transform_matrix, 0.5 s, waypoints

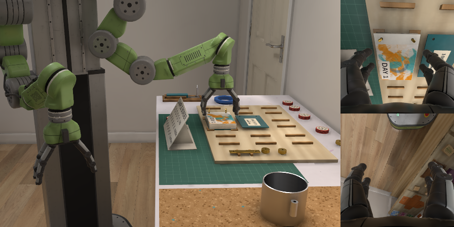R 404 -140 30, 0 0 -100, 0 100 0, 126, tips 18 -74 147, 18 74 147, -18 74 147, -18 -74 147. L 228 498 60, 0 1 -100, 45 90 1, 107, tips 18 62 147, 18 -61 146, -18 -62 146, -18 62 146. Base. Camera 1339 -315 490, -84 45 -31, 47 88 0
right matrix: -1.000 0.001 0.000 0.404 0.001 1.000 0.000 -0.140 0.000 0.000 -1.000 0.030; gripper: 0.126; thumb: 0.018 -0.074 0.147; index: 0.018 0.074 0.147; middle: -0.018 0.074 0.147; ring: -0.018 -0.074 0.147
left matrix: -0.895 0.445 0.003 0.228 0.445 0.895 0.007 0.498 0.001 0.007 -1.000 0.060; gripper: 0.107; thumb: 0.018 0.062 0.147; index: 0.018 -0.061 0.146; middle: -0.018 -0.062 0.146; ring: -0.018 0.062 0.146
base: 0.000 0.000 0.000

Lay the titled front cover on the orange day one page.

right matrix: -1.000 0.001 0.000 0.404 0.001 1.000 0.001 -0.139 0.000 0.001 -1.000 0.030
left matrix: -0.895 0.447 0.006 0.273 0.447 0.895 -0.001 0.579 -0.005 0.002 -1.000 0.070; gripper: 0.108; index: 0.018 -0.062 0.146
